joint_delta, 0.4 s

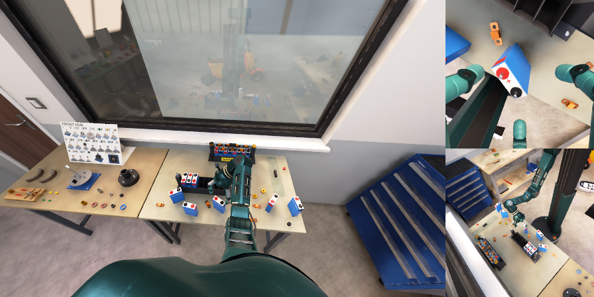R joints -27 27 81 48 -110 108, 405 262 1004, -17 0 -98, 47 -88 -8, 94, tips 0 -55 153, 48 28 152, -48 28 153. Torso joints 835. Base. Head 34 46. Camera 97 45 1731, 57 39 -72, 56 -83 0

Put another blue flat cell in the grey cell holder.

R502495478497517478501t500500500i500500500m499500500 B500500500
